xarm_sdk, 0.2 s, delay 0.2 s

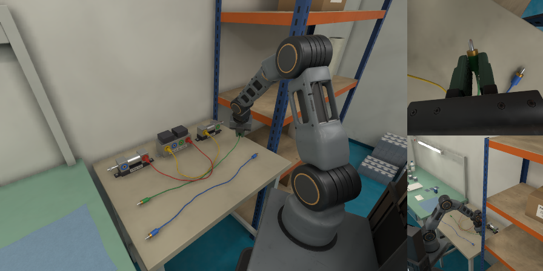R 377 -356 884, 7 -35 -93, -97 -22 2, 13. Base. Camera 162 456 1383, 38 -76 -53, -89 -45 -1
arm.set_servo_cartesian([377.4, -355.6, 883.6, 179.0, -21.1, -76.8])
arm.set_gripper_position(121)
base.move(0.0, 0.0, 0.0)

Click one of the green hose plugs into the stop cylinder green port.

arm.set_servo_cartesian([409.0, -369.1, 888.8, 179.2, -20.8, -59.6])
arm.set_gripper_position(3)
base.move(0.2, 0.0, 0.0)
